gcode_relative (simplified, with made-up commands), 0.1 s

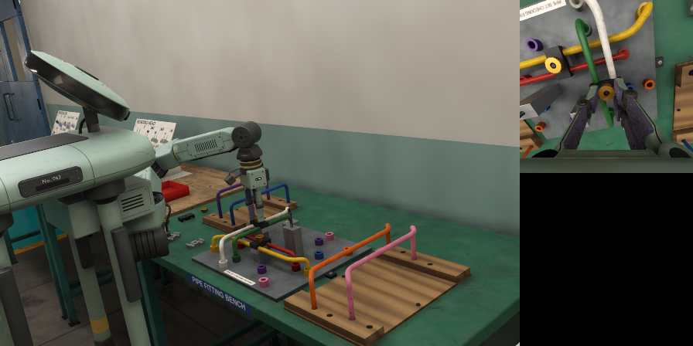R 587 -7 110, 0 0 -100, 27 96 0, 24. Base. Camera -290 -1213 652, 58 77 -27, 77 -62 -13

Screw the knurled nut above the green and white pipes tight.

G91 G1 X-1.4 Y0.0 Z-1.0 A0.0 B0.1 C4.2 S39.6
